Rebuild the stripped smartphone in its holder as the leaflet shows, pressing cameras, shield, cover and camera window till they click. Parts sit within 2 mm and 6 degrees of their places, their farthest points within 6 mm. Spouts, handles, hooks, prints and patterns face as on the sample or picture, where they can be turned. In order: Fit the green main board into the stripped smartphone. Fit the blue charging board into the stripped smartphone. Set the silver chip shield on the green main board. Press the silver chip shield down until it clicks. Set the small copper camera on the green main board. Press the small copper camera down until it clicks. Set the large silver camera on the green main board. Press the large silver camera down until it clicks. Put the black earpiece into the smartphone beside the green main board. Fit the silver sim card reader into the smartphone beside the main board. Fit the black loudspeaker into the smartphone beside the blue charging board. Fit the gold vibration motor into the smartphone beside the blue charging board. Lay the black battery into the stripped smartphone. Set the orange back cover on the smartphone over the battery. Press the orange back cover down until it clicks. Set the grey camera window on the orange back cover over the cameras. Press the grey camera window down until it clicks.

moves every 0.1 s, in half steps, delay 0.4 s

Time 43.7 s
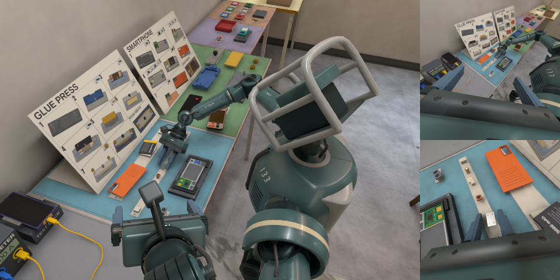C542 R463731461460569440417500556029e553664512 L481612329476550583597512521110e529645254

R507478493
R522464479500494500500
R545458454500486500500
R563464433500482500500
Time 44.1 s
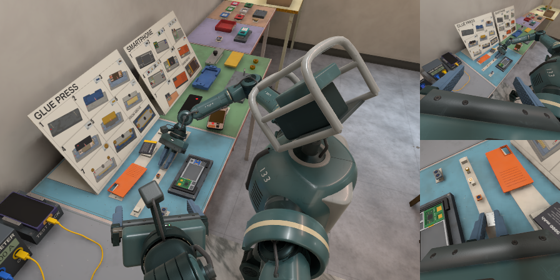C542 R463730461460569440417500556019e553664512 L481612329476550583597512521110e529645254

R573478423500480500500
R575492425499478499500e513488504
R568506432499480499500
R550516448500484500500
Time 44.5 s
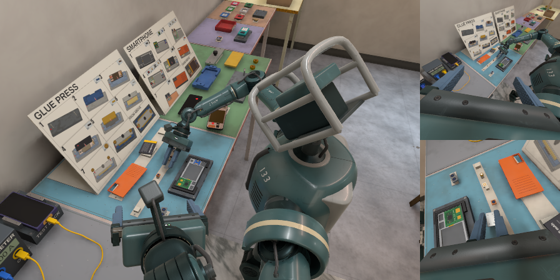C542 R472722452465570437413500549019e558660514 L481612329476550583597512521110e529645254

R529520469
R513516487499496499500
R503510497
R500504500500500500500
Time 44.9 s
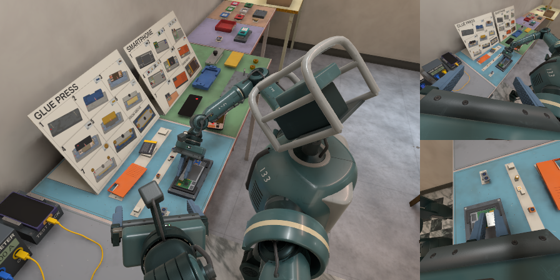C542 R486723438474570433407500536019e559659514 L481613329476550583597512521110e529645254

hold
hold
hold
R499502501
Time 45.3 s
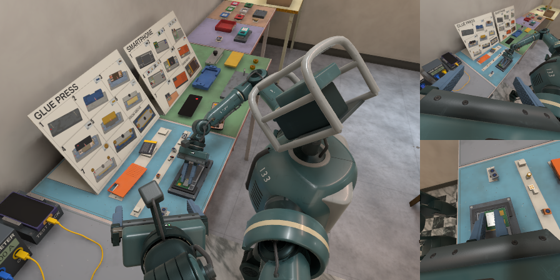C542 R488725436476569432406501534019e559660514 L481612329476550583597512521110e529645254

R500504500
hold
R500502500500500500505
R500502500
hold
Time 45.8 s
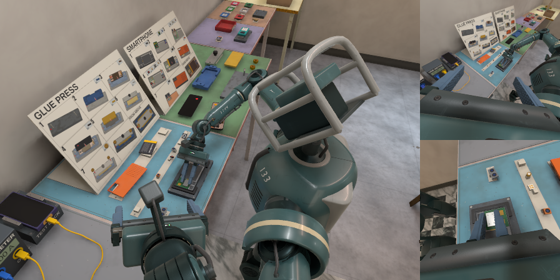C542 R488726436475569432406500535019e559660514 L481612329476550583597512521110e529645254

hold
hold
R500494500
R500490500
